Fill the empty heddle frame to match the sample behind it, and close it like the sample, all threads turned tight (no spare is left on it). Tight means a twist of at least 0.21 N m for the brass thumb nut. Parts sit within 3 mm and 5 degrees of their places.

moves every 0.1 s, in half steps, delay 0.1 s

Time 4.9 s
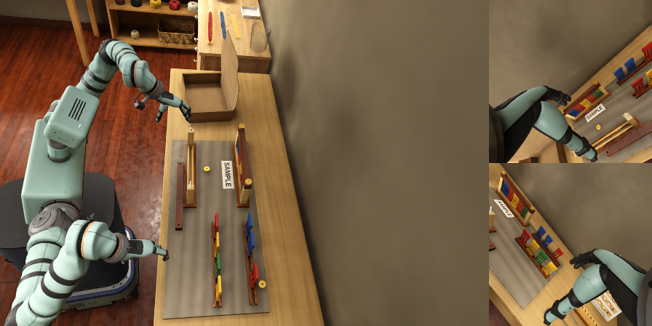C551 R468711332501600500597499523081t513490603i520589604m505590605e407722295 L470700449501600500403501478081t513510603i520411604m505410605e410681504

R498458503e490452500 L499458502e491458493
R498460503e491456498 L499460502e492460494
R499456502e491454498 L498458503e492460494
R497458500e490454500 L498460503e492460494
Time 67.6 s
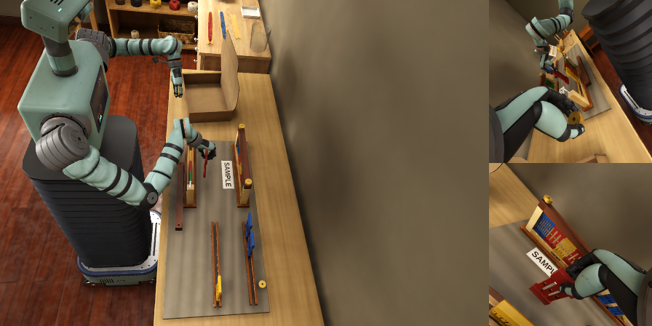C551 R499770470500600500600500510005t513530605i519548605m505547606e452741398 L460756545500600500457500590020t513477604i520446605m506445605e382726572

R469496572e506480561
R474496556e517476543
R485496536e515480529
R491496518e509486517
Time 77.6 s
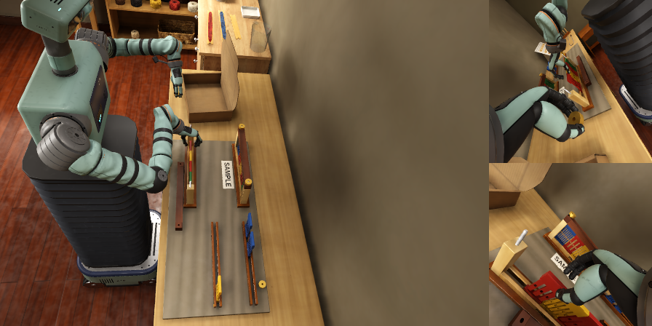C551 R483771484504600498599496511027t513519605i520559606m506559605e459734408 L460756545500600500457500590020t513477604i520446605m506445605e382726572

R551486431
R556500422502500501500e525480426 Lt499485496
R558504419e523474424
R561504418
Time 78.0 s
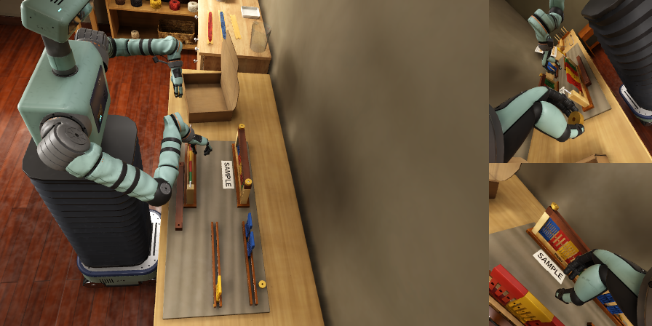C551 R495769469504600499599497511027t513519605i520559606m506559605e464731394 L460756545500600500457500590020t512478604i520446605m506445605e382726572

R561504418499500502500
R558504419
R559504417502502501500 Lt502485496
R559506417e503470441
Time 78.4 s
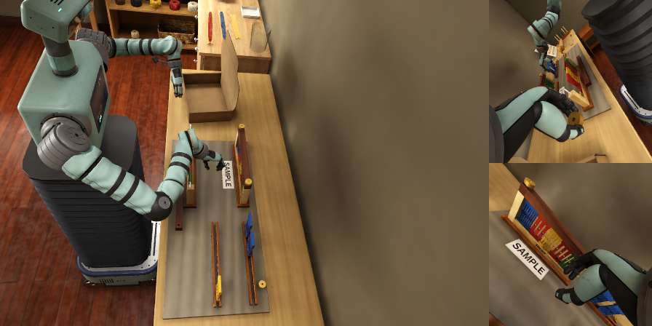C551 R510770451502600498599498511027t513519605i520559606m506559605e467725378 L460756545500600500457500590020t512478604i520446605m506445605e382726572

R561506418e503468447
R561504418
R560504420502500501500
R560504420
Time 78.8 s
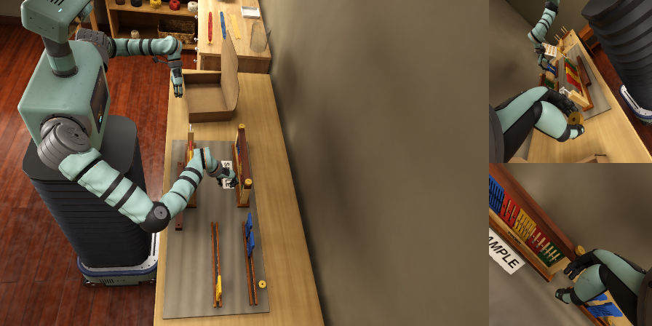C551 R524772433502600499599498510027t513519605i520559606m506559605e467719366 L460756545500600500457500590020t512478604i520446605m506445605e382726572

R558504419
R558504419500500500500
R557504420
R554504428502502501500
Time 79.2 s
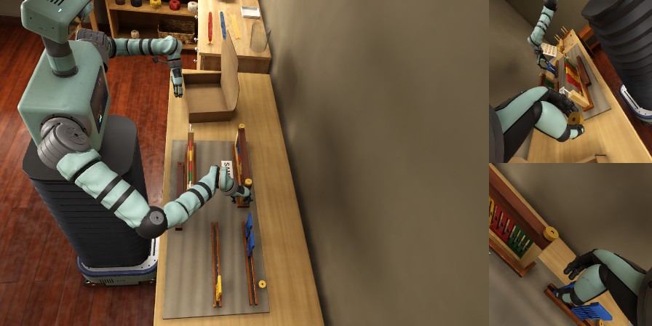C551 R538773416501600500599499511027t513519605i520559606m506559605e466714359 L460756545500600500457500590020t512478604i520446605m506445605e382726572

R546508437
R531520453
R518530471e504504511
R508532486
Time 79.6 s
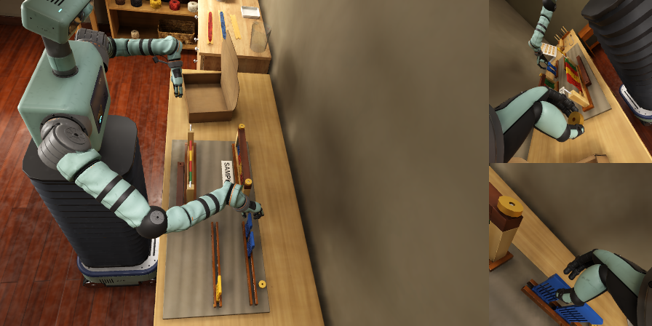C551 R548777404500600500600500510027t513519605i520559606m506559605e467713358 L460756545500600500457500590020t512478604i520446605m506445605e382726572

R500524497
R497514500
R498504499
hold
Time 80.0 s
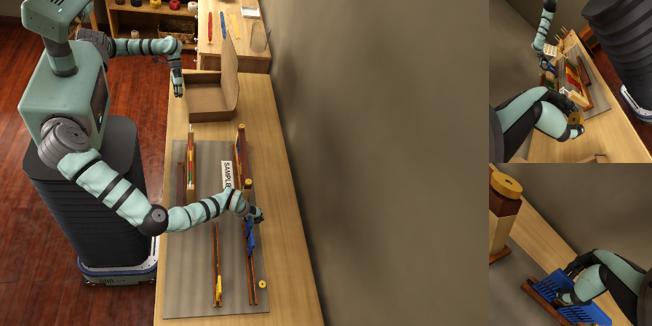C551 R549782403500600500600500510027t513519605i520559606m506559605e467714361 L460756545500600500457500590020t512478604i520446605m506445605e382726572

Lt503484496
hold
hold
hold
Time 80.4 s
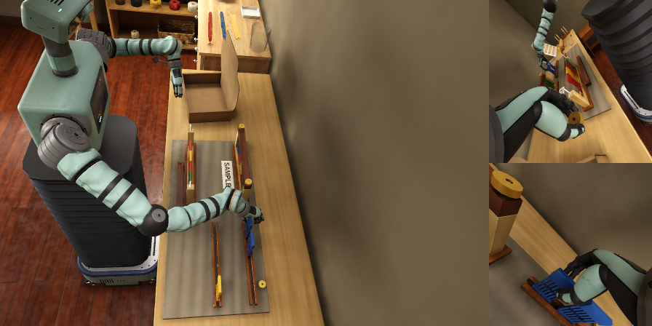C551 R549783403500600500600500510027t513519605i520559606m506559605e467714361 L460756545500600500457500590020t514478605i520446605m506445605e382726572

hold
R497498500
Lt500485496
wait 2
Rt500506500i500494500m500495500
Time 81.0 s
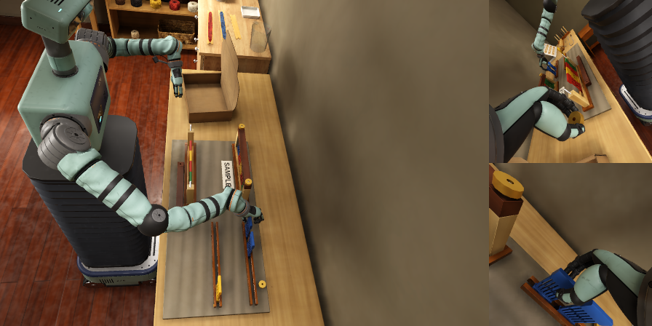C551 R548783403500600500600500510027t513519605i520559606m506559605e467714361 L460756545500600500457500590020t514478605i520446605m506445605e382726572

hold
Rt500506500i500493500m500495500
Rt500505500i500493500m500495500
Rt500505500i500493500m500495500
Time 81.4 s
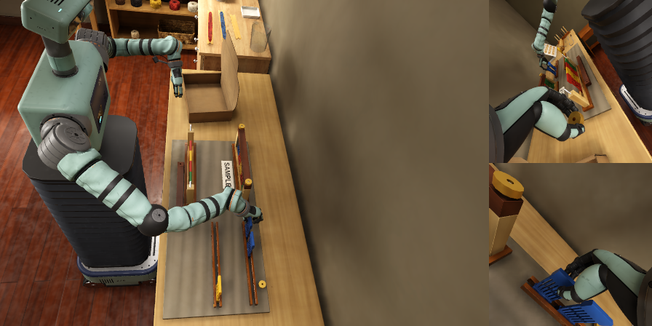C551 R548783403500600500600500510017t513525605i520554606m506554605e467714361 L460756545500600500457500590020t513478605i520446605m506445605e382726572

Rt500505500i500493499m500495500
Rt500505500i500493499m500495500
Rt500500499i499498499m500495500
Rt500503499i499497499m500499500
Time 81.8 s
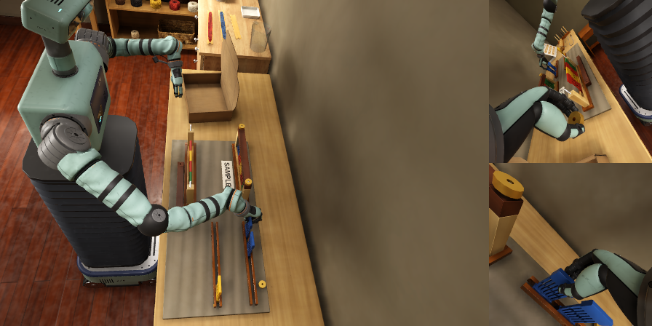C551 R548783403500600500600500510008t513528605i521548606m506549605e467714361 L460756545500600500457500590020t513478605i520446605m506445605e382726572

Rt501510497i498495498m500498498
Rt501517495i498493498m499496497
Rt502520493i498491497m499493497
R497482500i498490496m499493497
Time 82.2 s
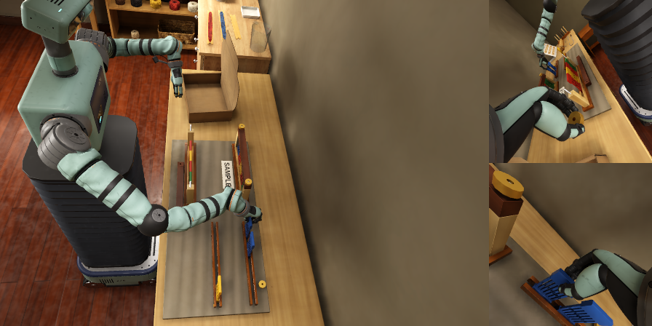C551 R548783403500600500600500510006t513529605i520547606m506548605e467714361 L460756545500600500457500590020t513478605i520446605m506445605e382726572

R498456499
R490444503
R476444514
R461458531
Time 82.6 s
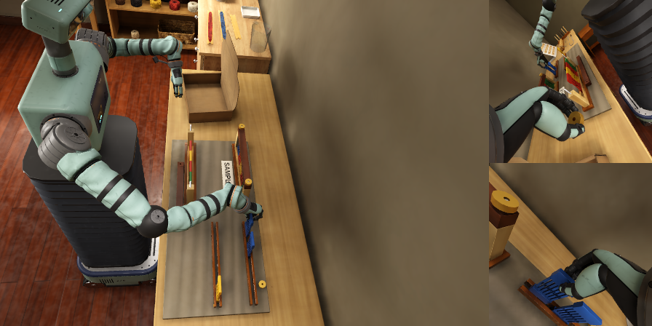C551 R548776404500600500600500510005t512530605i521546606m505548605e467711358 L460756545500600500457500590020t513478605i520446605m506445605e382726572

R445480551
R440494570
R444498586e508516526
R448498594
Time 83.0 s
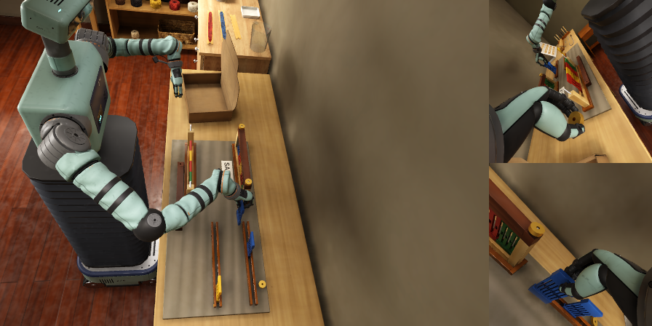C551 R539770413501600500600499510005t512530605i521546606m505548605e466712356 L460756545500600500457500590020t513478605i520446605m506445605e382726572

R450498598
R450498598
R450496598
R451496596
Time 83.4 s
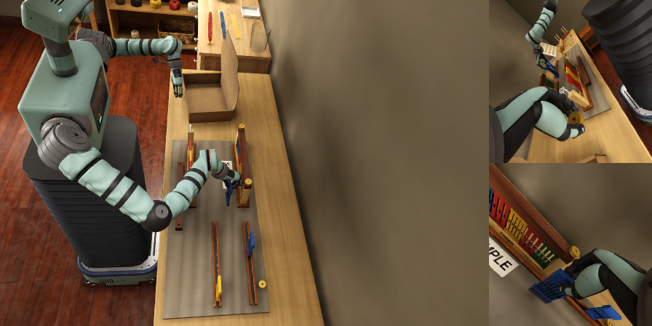C551 R525771436500600500600500509005t512530605i521546606m505548605e468717367 L460756545500600500457500590020t513478605i520446605m506445605e382726572

R451496596e511516574
R452498597
R451498596
R451496596
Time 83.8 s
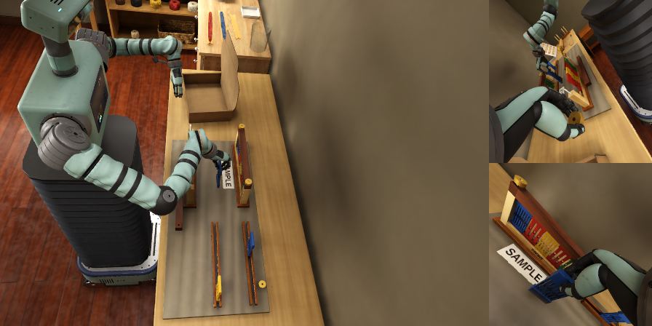C551 R514771458500600500600500510005t512530605i521546606m505548605e470722384 L460756545500600500457500590020t513478605i520446605m506445605e382726572

R452496594e495508588
R452496594e491502589
R452498594e483500593
R454496588e480496588
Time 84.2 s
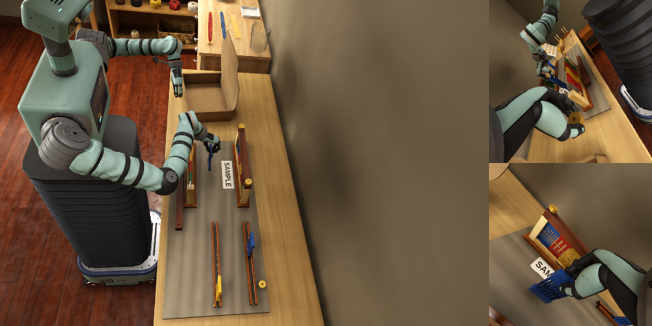C551 R503771480500600500600500509005t512530605i521546606m505548605e468724403 L460756545500600500457500590020t513478605i520446605m506445605e382726572

R458496577e488482577
R467496558e499468560
R478496538e504466544
R487496523e505474526
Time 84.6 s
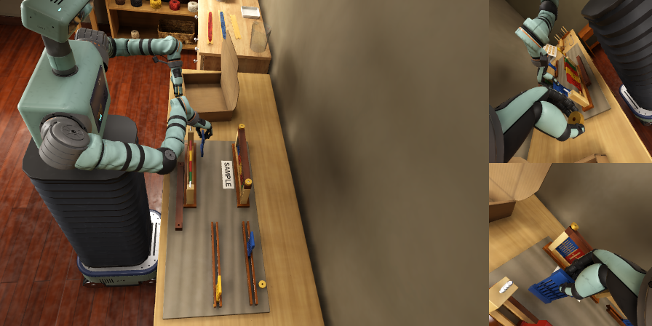C551 R494771498500600500600500509005t512530605i521546606m505548605e465721420 L460756545500600500457500590020t513478605i520446605m506445605e382726572

R494496508e505482514
Re506486505
hold
Re505490504 Lt499485495
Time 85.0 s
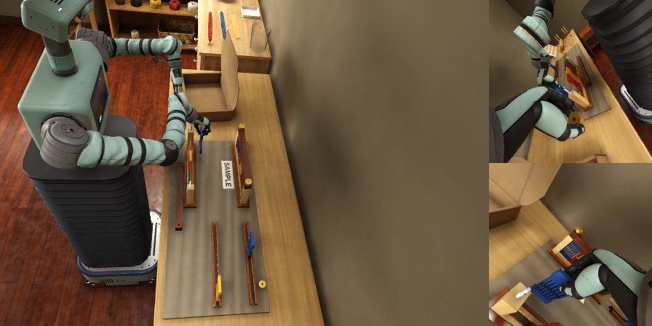C551 R493770501500600500600500510005t512530605i521546606m505548605e466716424 L460756545500600500457500590020t513478605i520446605m506445605e382726572

hold
hold
hold
hold
